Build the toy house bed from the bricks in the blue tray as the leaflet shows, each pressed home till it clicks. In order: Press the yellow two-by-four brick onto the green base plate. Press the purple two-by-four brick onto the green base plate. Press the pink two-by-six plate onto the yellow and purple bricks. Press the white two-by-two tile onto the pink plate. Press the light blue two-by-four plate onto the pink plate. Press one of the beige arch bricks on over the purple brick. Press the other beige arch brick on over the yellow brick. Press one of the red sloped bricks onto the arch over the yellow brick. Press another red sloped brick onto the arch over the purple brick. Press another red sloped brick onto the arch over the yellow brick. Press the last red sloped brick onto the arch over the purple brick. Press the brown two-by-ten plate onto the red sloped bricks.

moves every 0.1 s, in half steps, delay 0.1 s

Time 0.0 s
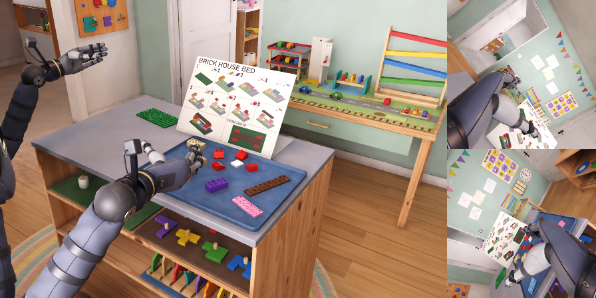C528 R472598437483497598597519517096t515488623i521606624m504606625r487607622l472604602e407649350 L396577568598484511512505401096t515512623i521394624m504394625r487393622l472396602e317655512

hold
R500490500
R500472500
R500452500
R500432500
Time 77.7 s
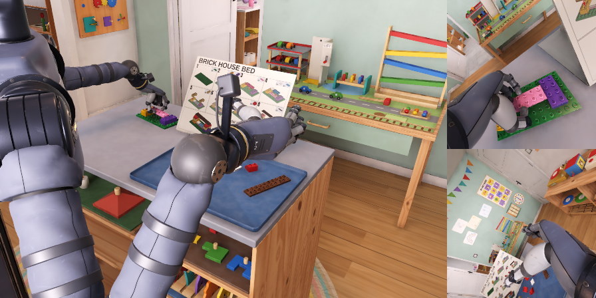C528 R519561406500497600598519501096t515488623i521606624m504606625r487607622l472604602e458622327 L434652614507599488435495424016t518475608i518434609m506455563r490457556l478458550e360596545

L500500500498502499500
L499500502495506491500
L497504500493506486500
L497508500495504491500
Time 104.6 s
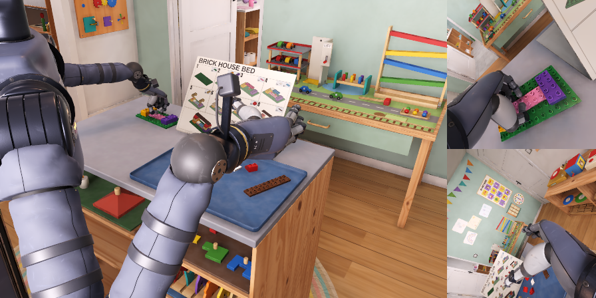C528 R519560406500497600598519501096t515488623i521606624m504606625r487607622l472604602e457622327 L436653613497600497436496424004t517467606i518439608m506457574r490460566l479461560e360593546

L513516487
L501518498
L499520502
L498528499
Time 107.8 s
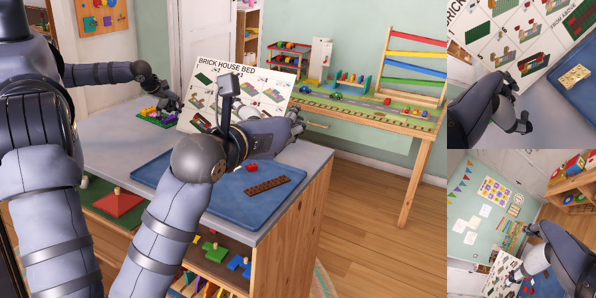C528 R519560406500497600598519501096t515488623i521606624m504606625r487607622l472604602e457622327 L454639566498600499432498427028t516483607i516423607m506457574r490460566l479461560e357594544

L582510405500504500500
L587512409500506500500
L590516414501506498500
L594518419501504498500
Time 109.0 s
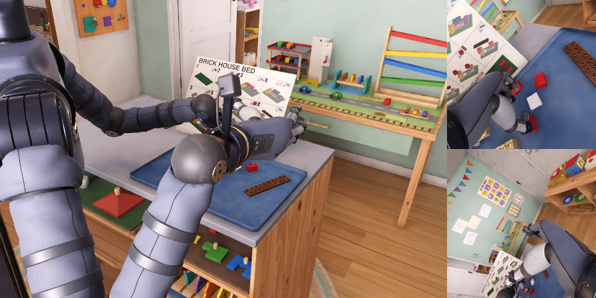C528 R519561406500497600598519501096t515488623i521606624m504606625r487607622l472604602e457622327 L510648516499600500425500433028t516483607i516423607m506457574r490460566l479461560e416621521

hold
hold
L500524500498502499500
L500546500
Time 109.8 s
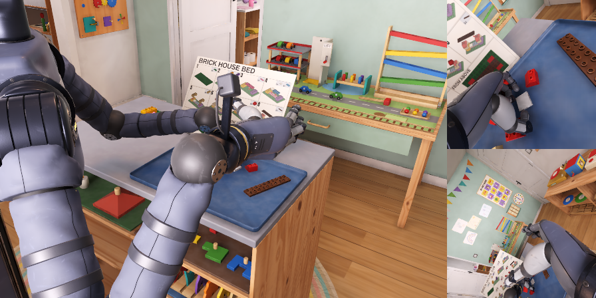C528 R519561406500497600598519501096t515488623i521606624m504606625r487607622l472604602e458622327 L511658516500600500425500434028t516483607i516423607m506457574r490460566l479461560e415623519

Lt500501500
hold
Lt501496500i501504501
Lt501495500i501505501
hold
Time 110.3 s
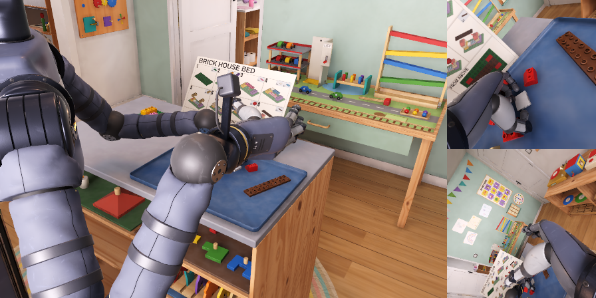C528 R519561406500497600598519501096t515488623i521606624m504606625r487607622l472604602e458622327 L511659515501600500425500434027t516482607i516423607m506457574r490460566l479461560e415623519

Li500505500
Li500505500
Lt500499500i500505500
Lt500499500i500505501
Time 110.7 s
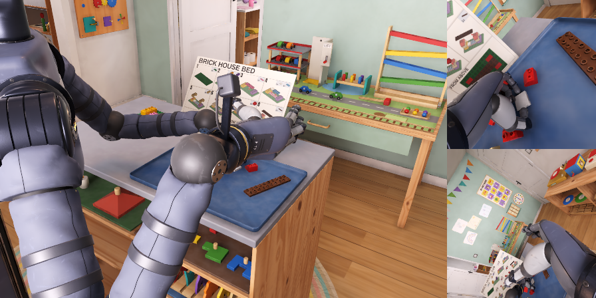C528 R519561406500497600598519501096t515488623i521606624m504606625r487607622l472604602e458622327 L511659515501600500425500434019t517477606i517431607m506457574r490460566l479461560e414623519

Lt500497500i500504501
Lt500499500i500500501
Lt500496499i500503499m500500499r500500499l500500499
Lt500492497i501507496m500500497r500500497l500500497
Lt501489496i502511495
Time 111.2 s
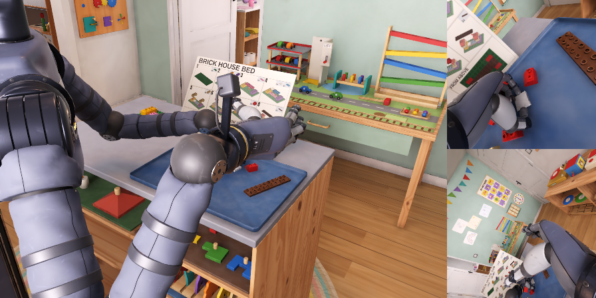C528 R519560406500497600598519501096t515488623i521606624m504606625r487607622l472604602e458622327 L511659515501600500425500434016t517476606i517433608m506457574r490460566l479461559e414623519

Lm500500497r500500497l501500497
L500496500t501489496i502512495m500500497r500500497l501499497
L500486500m500500497r500500497
L502480501m500500497r500500497l500500498
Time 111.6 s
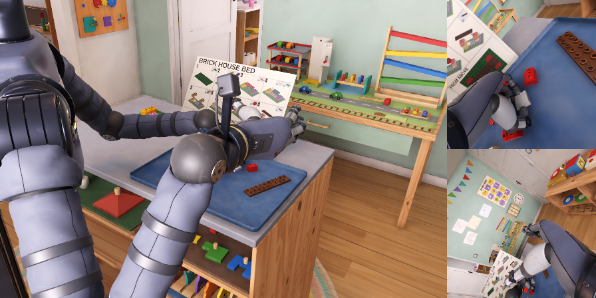C528 R519561406500497600598519501096t515488623i521606624m504606625r487607622l472604602e458622327 L511659515500600500425500434015t517475607i517433607m506457570r490460562l479461556e415623519

L499478502m500500497r500500497l500500498
L499478502
L500480500m500500497r500499498l500499498
hold
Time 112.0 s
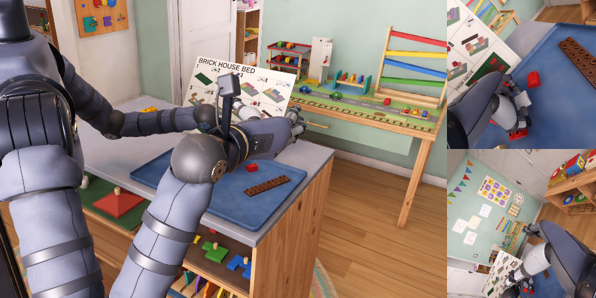C528 R519560406500497600598519501096t515488623i521606624m504606625r487607622l472604602e458622327 L511654515501600500425500434015t517475607i517433607m506457566r491460559l479460553e415623520

hold
L500500500m500499498r499499499l500499499
hold
L499496502
L492484506t500489495m500499499r500498499
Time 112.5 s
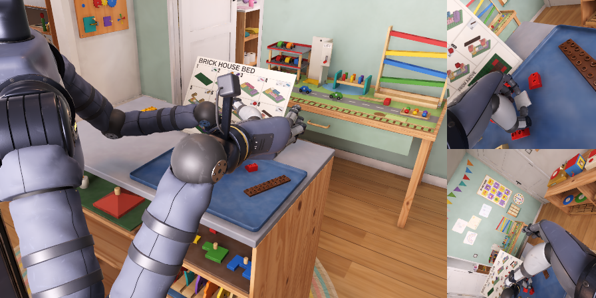C528 R519561406500497600598519501096t515488623i521606624m504606625r487607622l472604602e458622327 L511653515500600500425500434016t517475607i517433607m506456563r490459557l478459551e416622520

L482472516
L455472541500498500500
L428478565e429486550
L412482577498496499500e407480558
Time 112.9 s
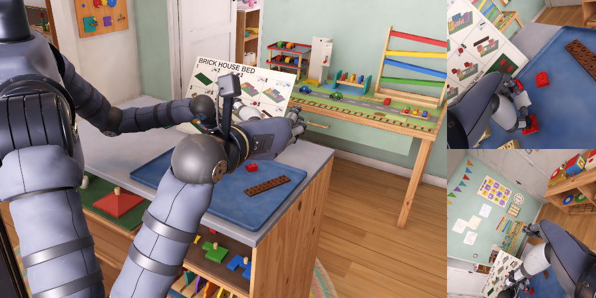C528 R519561406500497600598519501096t515488623i521606624m504606625r487607622l472604602e457622327 L504648522501600500425500433016t517475607i517433607m506455562r490457556l478459551e407620527

L408482582
L409482583497496500500
L409482583497496500500
L410484586498498499500
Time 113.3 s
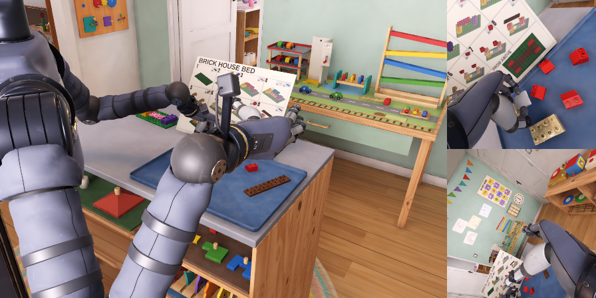C528 R519560406499497600598519501096t515488623i521606624m504606625r487607622l472604602e457622327 L487644538501600499427500431016t517475607i517433607m506455562r490457556l478459551e390616535

L413486589498498499500
L417488592498496499500
L419492597498496499500
L422494599498496499500
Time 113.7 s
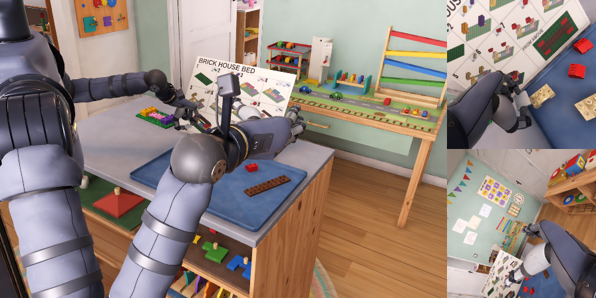C528 R519560406499497600598519501096t515488623i521606624m504606625r487607622l472604602e457622327 L467641557503600498429500430016t517475607i517433607m506455562r490457556l478459551e368603543

L427494600498496499500
L430496603500496500500
L433500605500496500500
L436504608498496499500
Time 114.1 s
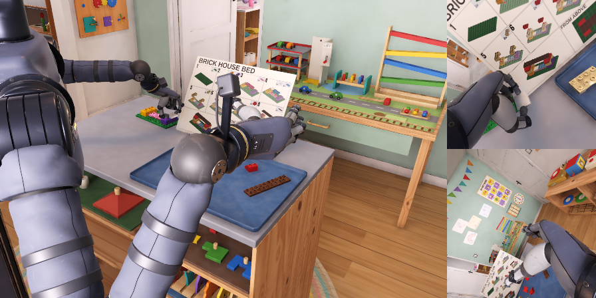C528 R519560406500497600598519501096t515488623i521606624m504606625r487607622l472604602e457622327 L451640579504600497431500428016t517475607i517433607m506455562r490457556l478459551e353587546

L437504609498496499500
L440506609
L443512606501496498500
L449536593501496498500
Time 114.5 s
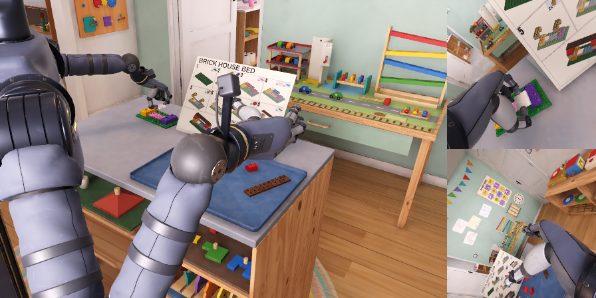C528 R519560406500497600598519501096t515488623i521606624m504606625r487607622l472604602e457622327 L436641606505600495432500426016t517475607i517433607m506455562r490457556l478459551e351583546

L458560572
L477562540500498500500
L493550515
L499528502
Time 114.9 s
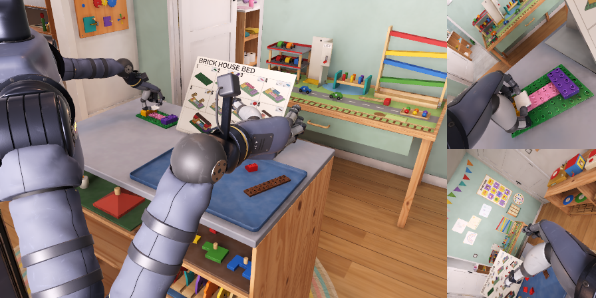C528 R519561406500497600598519501096t515488623i521606624m504606625r487607622l472604602e457622327 L428651619506600495434500425016t517475607i517433607m506455562r490457556l478459551e356588546

hold
hold
L501500498
L500500500502500501500
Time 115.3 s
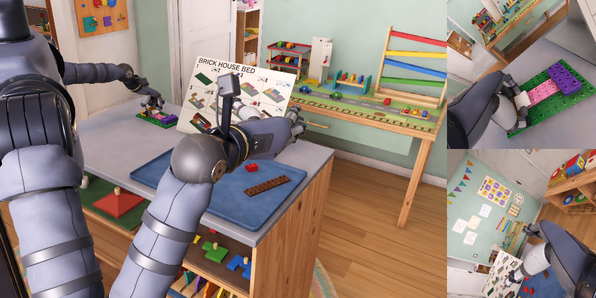C528 R519560406500497600598519501096t515488623i521606624m504606625r487607622l472604602e457622327 L428655619506600495434501425016t517475607i517433607m506455562r490457556l478459551e357590546

L499500502502500504500
L496500505503498505500
L497500503503498505500
L500502500500500503500
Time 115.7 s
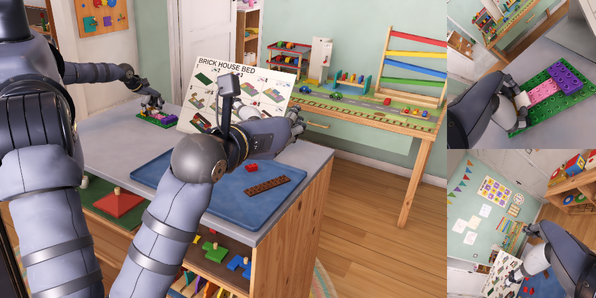C528 R519561406500497600598519501096t515488623i521606624m504606625r487607622l472604602e457622327 L428655620504600497434500424016t517475607i517433607m506455562r490457556l478459551e357590546

L500504500
L500506500
L500506500
L500506500
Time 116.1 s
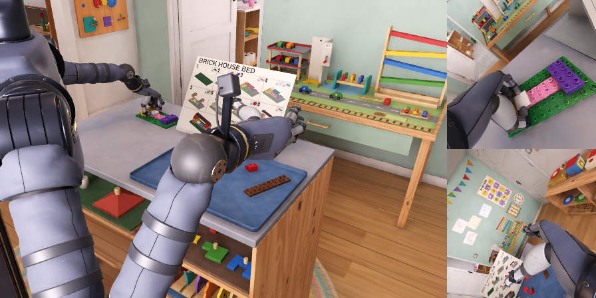C528 R519561406500497600598519501096t515488623i521606624m504606625r487607622l472604602e457622327 L428656620502600497434499424016t517475607i517433607m506455562r490457556l478459551e358590546

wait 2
L500502500t500492497i502510497
L500500500t500497499i501503499
L500498500t500501500i500499500
L500496500t499502500i499498500
L500490500t499504501i499496500
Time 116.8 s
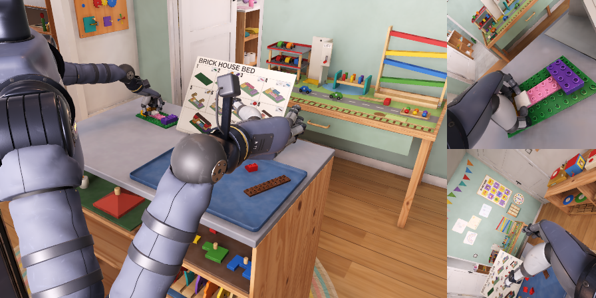C528 R519561406500497600598519501096t515488623i521606624m504606625r487607622l472604602e457622327 L428656620502600497434499424016t517475607i518432608m506455562r490457556l478459551e358590546

L500486500t499504500i499496500e495484503
Lm500501504r500502502l500501502
Lt500501499i500498500m500501506r500502506l500502505
L500500500r500500505l500501504
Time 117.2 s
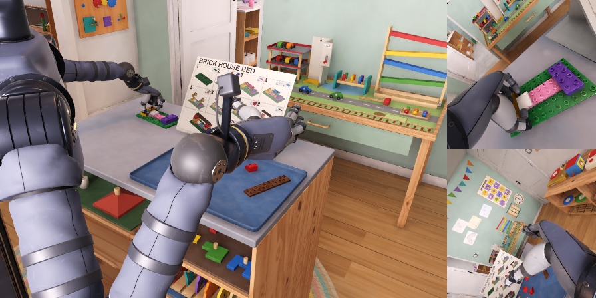C528 R519560406500497600598519501096t515488623i521606624m504606625r487607622l472604602e457622327 L428654620502600497434499425023t516479607i517428608m506455563r490458556l478459551e357588547

Lm500500506r500501503
L500498500t500496500i500504500m500501507r500501505l501501505
L500492500t501488500i501512500
L500488500m500500503
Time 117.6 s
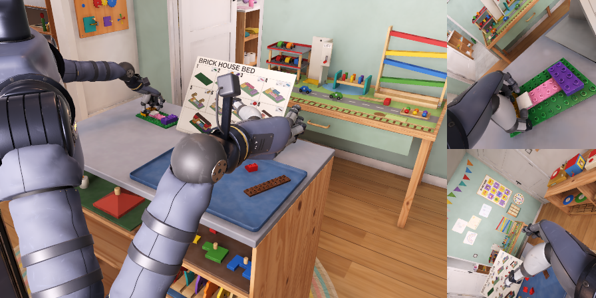C528 R519561406500497600598519501096t515488623i521606624m504606625r487607622l472604602e457622327 L428654620503600497434499424022t517479606i517428608m506456571r490460562l478460556e357588547

L500490500t500497500i500501499
L501494498t500500499i500501498m500500498r500500499l500499499
Lt500501500i500502500m499500500r500500501l500499500
Lt500499500
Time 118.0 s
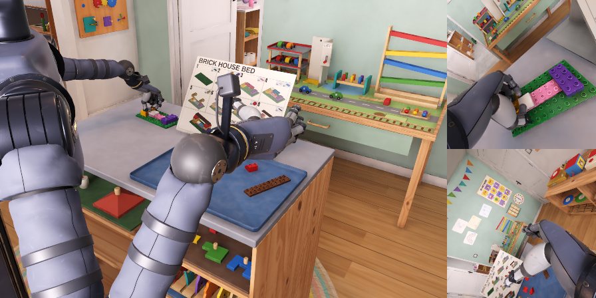C528 R519561406500497600598519501096t515488623i521606624m504606625r487607622l472604602e457622327 L428652620503600497434499424010t517471606i518435607m506457574r490460566l479461559e356587547

L500504500t500497500m500500501r500500501
L500506500t500498499i500502499r500500499
L500508500t500498500i500501500r500500499
L500508500i500502499
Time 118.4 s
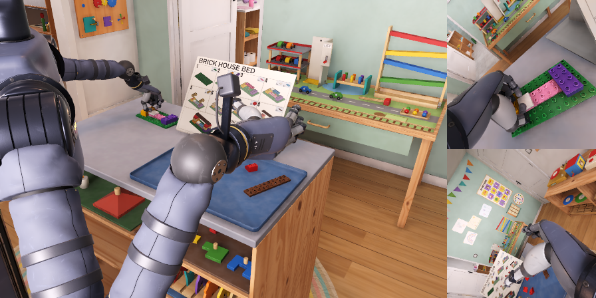C528 R519561406500497600598519501096t515488623i521606624m504606625r487607622l472604602e457622327 L428652620502600497434499424005t517468606i518439608m506457574r490460566l479460560e357587547

L500510500t501497499i501504499m500500498r500499498l500500498
L500512500t501500500i500501500m500499500r500500501l500501500
L500514500t500500501i500499500r500500501
L500516500t499501501i499498501m500500502
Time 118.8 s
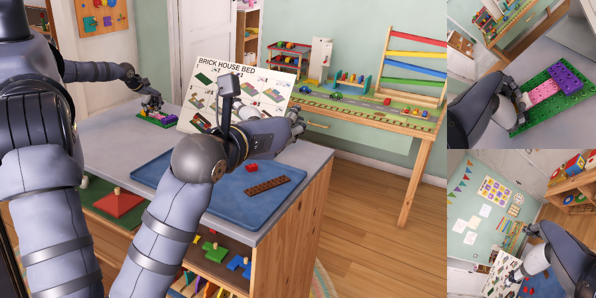C528 R519561406500497600598519501096t515488623i521606624m504606625r487607622l472604602e457622327 L428655620503600497434499424002t518466606i519441607m506457573r490460565l479461559e357589547

L498522499i499497502m500500501
L498526499
Li499497502
Lt500501502
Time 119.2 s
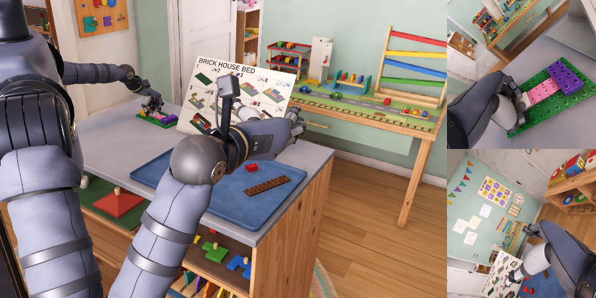C528 R519560406500497600598519501096t515488623i521606624m504606625r487607622l472604602e457622327 L428656620503600498435500424003t517466605i518441606m506457574r490460566l479461560e358590546

L498514499i499496503
L498508499
L497502500t500502502i499495503
L497496500t500502502
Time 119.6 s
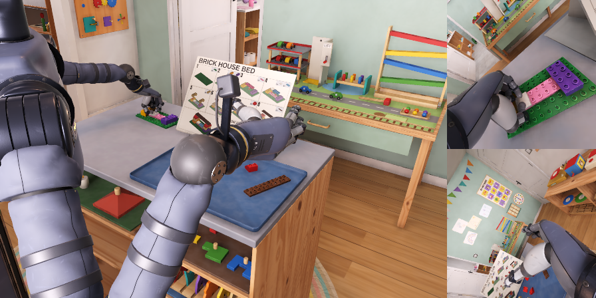C528 R519561406500497600598519501096t515488623i521606624m504606625r487607622l472604602e457622327 L428655620503600497434500424003t517466606i518440607m506456574r490460566l479461560e358590547

L498488499
L501482498
Lt500499499i500502499
L500494500
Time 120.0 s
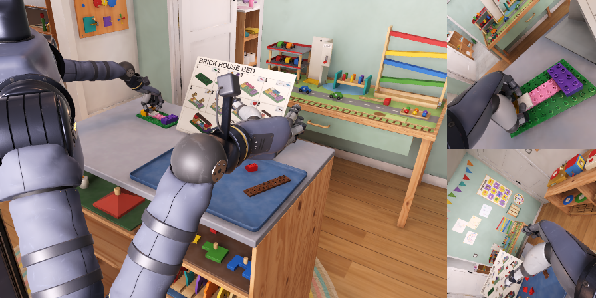C528 R519560406500497600598519501096t515488623i521606624m504606625r487607622l472604602e457622327 L428653620503600497434500424007t517468608i517436609m506456574r490460566l479461560e357588547

Li500503499
Li500502499
L501498498t500505500i500496499
L502482494500504500500t499513500i498487499
L504468485500510500500t498514501i498485500
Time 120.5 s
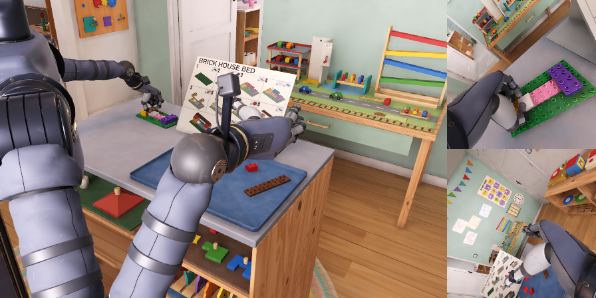C528 R519560406500497600598519501096t515488623i521606624m504606625r487607622l472604602e457622327 L428652620503600497434499424005t517468607i518438608m506456574r490460566l479461560e357587547

L514470455500526500500t499511501
L525478424500546500500t499506500
L531486401500560500500
L537490387500568500500t500501499
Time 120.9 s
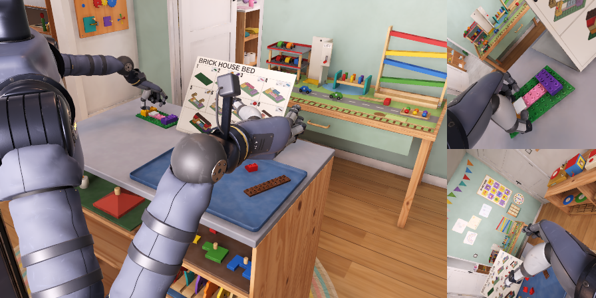C528 R519560406500497600598519501096t515488623i521606624m504606625r487607622l472604602e457622327 L432646608502600497417500444028t516483607i516423608m506456574r490460566l479461560e350583546

L539490382500570500500
L539490382500572500500
L539494382500572500500e507500504
L539496382500572500500
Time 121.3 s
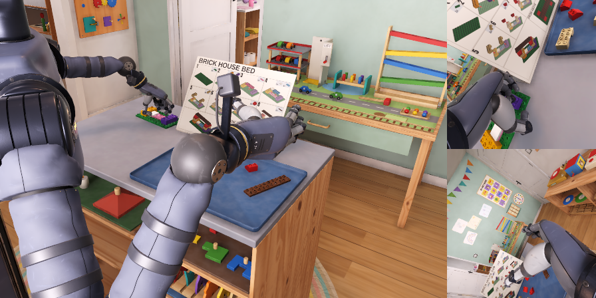C528 R519560406500497600598519501096t515488623i521606624m504606625r487607622l472604602e457622327 L439644585500600498401500487028t516483607i516423608m506456574r490460566l479461560e349585544

L539498382498572499500
L541500380498572499500
L541502383498572499500
L539504382498572499500
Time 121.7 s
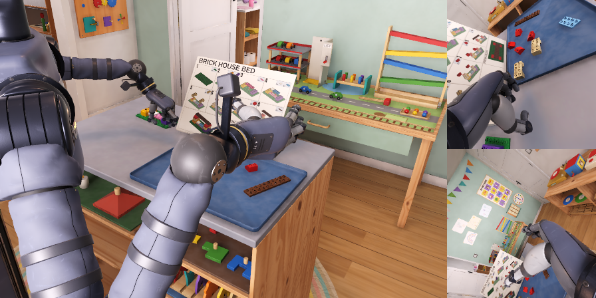C528 R519560406500497600598519501096t515488623i521606624m504606625r487607622l472604602e457622327 L448644559499600499408499540028t516483607i516423608m506456574r490460566l479461560e354586546

L541506380498572499500
L542506381498572499500
L541506383500570500500
L539508382500570500500
